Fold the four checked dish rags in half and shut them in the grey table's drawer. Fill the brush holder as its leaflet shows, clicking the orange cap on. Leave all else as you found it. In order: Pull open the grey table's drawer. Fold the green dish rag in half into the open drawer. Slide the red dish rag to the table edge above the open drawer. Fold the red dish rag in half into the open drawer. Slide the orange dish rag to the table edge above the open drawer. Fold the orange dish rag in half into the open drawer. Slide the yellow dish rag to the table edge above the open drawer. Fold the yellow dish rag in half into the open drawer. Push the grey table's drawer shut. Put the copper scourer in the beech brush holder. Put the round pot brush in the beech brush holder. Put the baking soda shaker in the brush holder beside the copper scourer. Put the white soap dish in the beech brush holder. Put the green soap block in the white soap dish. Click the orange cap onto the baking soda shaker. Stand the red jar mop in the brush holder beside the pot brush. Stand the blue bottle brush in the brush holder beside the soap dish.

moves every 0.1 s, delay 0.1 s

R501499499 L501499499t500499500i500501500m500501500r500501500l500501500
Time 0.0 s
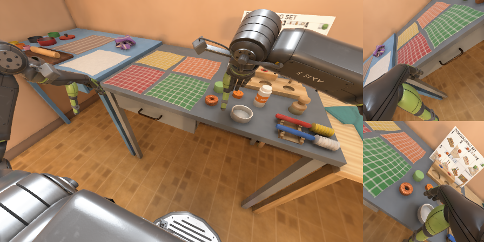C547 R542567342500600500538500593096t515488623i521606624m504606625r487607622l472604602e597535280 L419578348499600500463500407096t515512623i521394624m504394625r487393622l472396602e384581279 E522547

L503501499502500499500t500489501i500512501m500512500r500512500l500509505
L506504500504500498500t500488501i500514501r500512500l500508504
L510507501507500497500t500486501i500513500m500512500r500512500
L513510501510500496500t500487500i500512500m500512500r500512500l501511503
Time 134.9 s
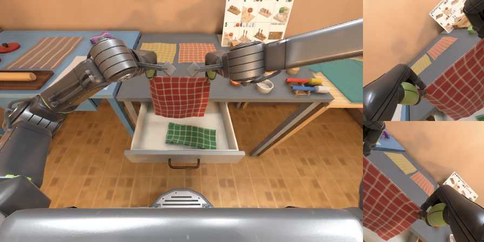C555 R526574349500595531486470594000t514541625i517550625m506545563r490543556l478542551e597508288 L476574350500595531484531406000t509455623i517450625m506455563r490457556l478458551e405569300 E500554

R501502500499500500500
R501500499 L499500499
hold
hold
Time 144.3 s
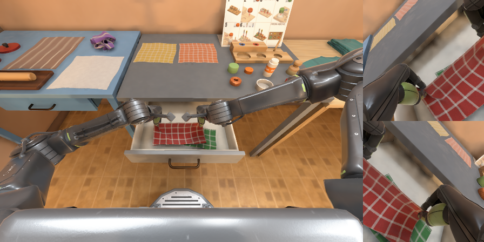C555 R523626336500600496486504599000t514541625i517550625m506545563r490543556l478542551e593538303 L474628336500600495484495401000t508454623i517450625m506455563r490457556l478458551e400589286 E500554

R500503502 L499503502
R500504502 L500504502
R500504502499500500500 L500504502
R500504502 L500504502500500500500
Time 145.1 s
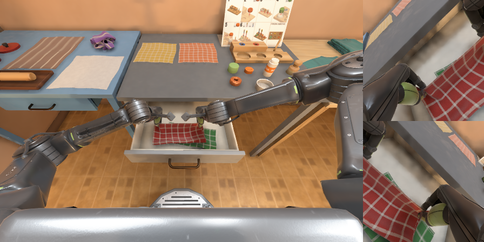C555 R523630338500600494486506599000t514541625i517550625m506545563r490543556l478542551e591541304 L474632339499600493484493402000t508454623i517450625m506455563r490457556l478458551e400590286 E500554

R501504501 L500505501
R500504501 L500505501
R500505501 L500505501499500500500
R500505501 L500504501
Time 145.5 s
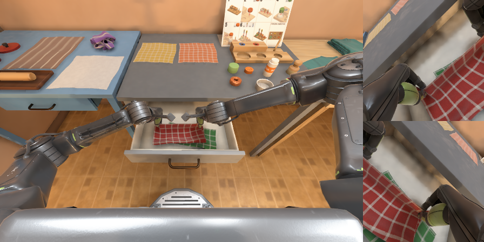C555 R523633339500600493486507599000t514541625i517550625m506545563r490543556l478542551e591542305 L474634340500600493484493402000t508454623i517450625m506455563r490457556l478458551e401591285 E500554

R500504501499500500500 L500504501
R500504501 L500504501
R501505500 L500505501
R501504500 L500504500499500500500
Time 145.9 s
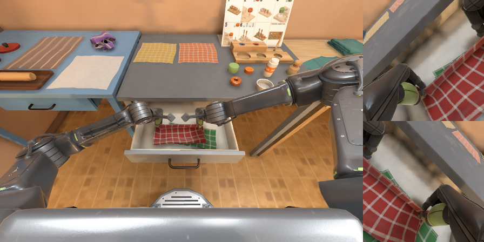C555 R523635340500600492486508599000t513541625i517550625m506545563r490543556l478542551e590543305 L474637340500600492484492402000t508454623i517450625m506455563r490457556l478458551e401591285 E500554

R501502500
hold
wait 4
R499499500 L499500500
hold
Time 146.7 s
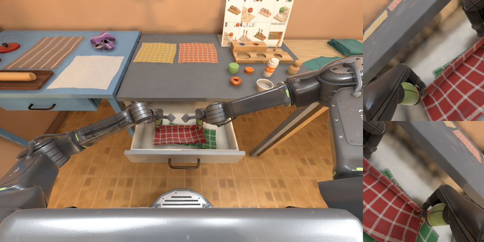C555 R523636340500600492486508599000t513541625i517550625m506545563r490543556l478542551e590544305 L474638340500600491484491402000t508454623i517450625m506455563r490457556l478458551e402592285 E500554

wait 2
Rt505531485i506469483 Lt510473487i506529484
Rt504519492i503482491m500499503r500499502l500499501 Lt509486494i503516492m500500503r500501502l500501501
Rt502496498i499508500m500498507r500499503l501499503 Lt507509500i499493499m500500506r500502507l501502505
Rt502481500i498523501m500499507r500498508l501498507 Lt507523502i498477501m500501510r500501506l501503506
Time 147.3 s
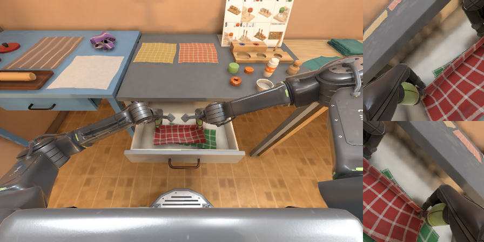C555 R523636340500600492486508599000t513541625i517551625m506544563r490542557l478542551e590544305 L474638341500600491484491402000t508455623i517450625m506455564r490457556l478458551e401592285 E500554

Rt502479500i498522499m500500506l500499505 L500499499t508525502i498476501r500501504l501501506
Rm500500502r500500504 Lt504518501i499482500m500501504r500500502
Rt500494500i500504499m500500502r500500502l500500502 Lt501506500i500495499m500500502r500500502l500500502
Rt500499500m500500503r500500502 Li500501500r500500502l500500502
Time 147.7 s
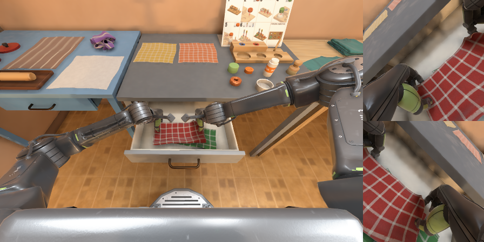C555 R523636340500600492486508599021t515522624i515573625m506543571r490540564l478540557e590544305 L474638341500600491484491402022t516479624i515427625m506457573r490459563l479461558e401592285 E500554

Ri500499501 Lt499499500r500500502l500500501
Rl500499501
Lr500501501
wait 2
R500498500t500493500i500507500 L500498500t500507500i500492500
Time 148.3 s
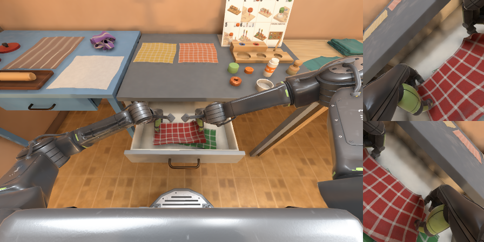C555 R523636340500600492486508599022t515521624i515573626m506543574r490540566l478539559e590544305 L474638341500600491484491402022t515479624i515428625m507456574r490460566l479461560e401592285 E500554

R500496500t500487500i500512500 L500496501t500512500i500487500
R500495501t500489500 L500495501t500511500
R500496501 L500495501
R500496501 L500496501
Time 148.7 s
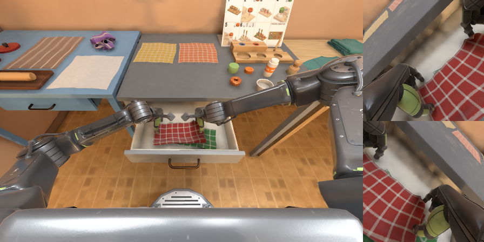C555 R523635341500600492486508599039t515509624i515584626m506543574r490540566l478539559e590544305 L474637341500600491484491402039t515490624i515416625m507456575r490460566l479461560e401591285 E500554

R500496501 L500496501
R500496501 L500496501
R501496501 L500495501
R500495501 L500496501
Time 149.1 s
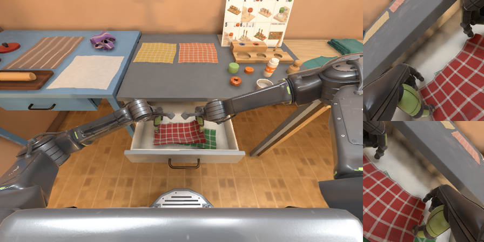C555 R523634341500600492486508599041t515509624i515585626m506543574r490540566l478539559e590543305 L474635342500600491484491402041t515491624i515415625m507456575r490460566l479461560e402591286 E500554

R500494501 L500495500
R500490499 L500489498501500500500
R501484496 L499481497
R502477495501500500500 L499473496502499500500
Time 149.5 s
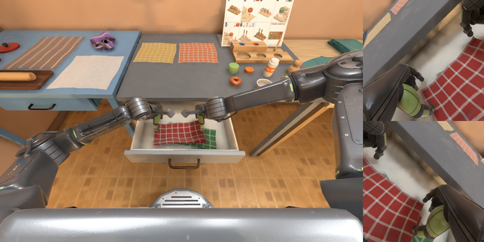C555 R523631342500600492486508599041t515509624i515585626m506543574r490540566l478539559e590541305 L474632342500600492484492402041t515491624i515415625m507456575r490460566l479461560e401590286 E500554

R502471496502500500500 L499467496503499500500e496486506
R504465498502500500500 L499462497503500500500
R505462500503500500500 L498460500503501500500
R509460505504500500500 L497458506504500500500
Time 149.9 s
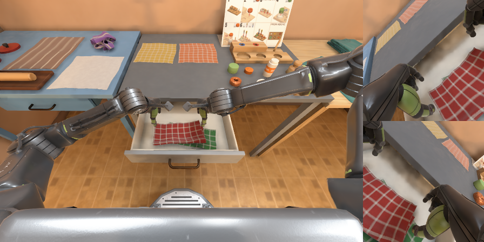C555 R524618341500600495486505599041t515509624i515585626m506543574r490540566l478539559e593534302 L473618341500600496484496401041t515491624i515415625m507456575r490460566l479461560e400585289 E500554

R512458512504500500500 L496457512504500500500
R516459518504500500500 L497459516504500500500
R517464521504500500500 L497464520504500501500
R517473522505499500500 L497473523505500501500
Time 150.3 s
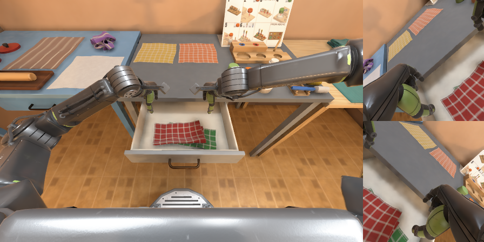C555 R530601347500600501486499599041t515509624i515585626m506543574r490540566l478539559e599525296 L472601347500600502484502401041t515491624i515415625m507456575r490460566l479461560e400578293 E500554

R517481524506499500500 L498482524506501500500
R518487526507499500500e507498493 L500487526507501500500
R518490529507499500500 L502489528507502500500
R519492533507498499500 L503491532508502500500e507495507
